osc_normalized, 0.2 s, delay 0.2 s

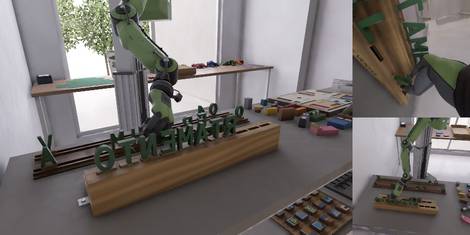R 210 -755 84, -52 -41 -75, 62 -78 -1, 15, tips 15 26 125, 15 67 125, 6 43 74, -10 40 66. Base. Camera 385 -1235 321, -18 93 -32, 98 18 -3

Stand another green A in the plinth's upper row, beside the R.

[-0.004, 0.034, 0.094, -0.047, -0.011, 0.007, 0.70, 0.000, 0.000, 0.000, 0.000, 0.000, 0.000, 0.000, 0.000, 0.000, 0.000, 0.000, 0.000, 0.000, 0.000, 0.000]
